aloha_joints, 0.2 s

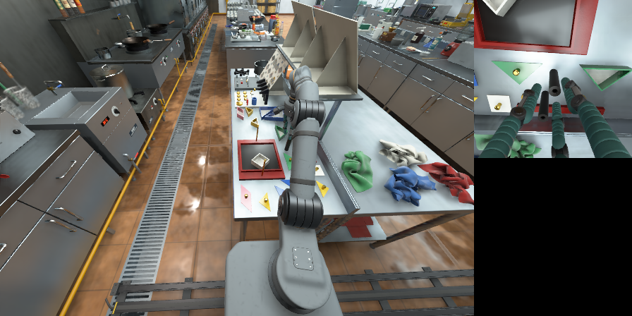R joints 10 1 47 47 -37 101 3, 685 -144 952, 3 -11 -99, 69 72 -6, 42. Torso joints 679. Base. Camera 19 166 1511, 66 -2 -75, -3 -100 0
[0.166, 0.014, 0.824, 0.813, -0.650, 1.754, 0.050, 0.33, 0.679, 0.000, 0.000, 0.000]

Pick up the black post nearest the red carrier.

[0.167, 0.017, 0.839, 0.782, -0.663, 1.760, 0.057, 0.33, 0.679, 0.000, 0.000, 0.000]
